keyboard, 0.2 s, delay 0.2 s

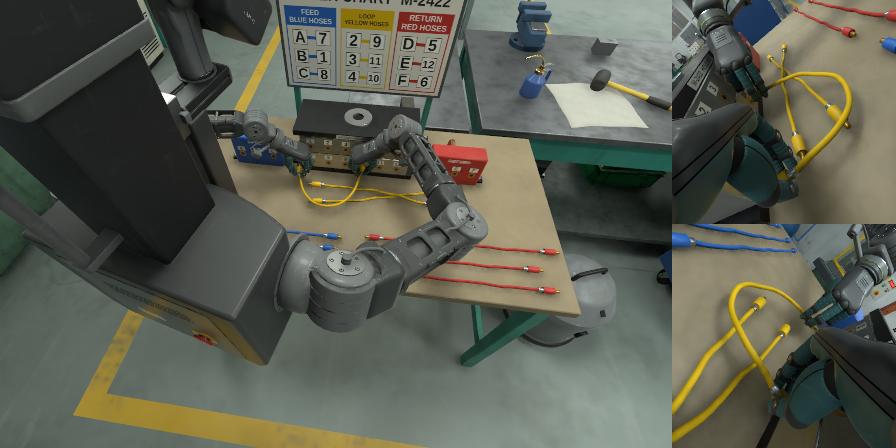R 83 781 769, -2 96 27, -100 -1 -4, 9, tips 19 35 123, 24 58 126, 6 59 126, -10 43 56. L -122 783 766, 2 100 6, -100 2 -1, 11, tips 14 -30 125, 24 -54 125, 7 -57 126, -10 -42 56. Base. Camera 1652, 0 82 58, 100 0 0

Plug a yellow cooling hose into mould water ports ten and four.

R> d2 r1 w2 x8 L> x11
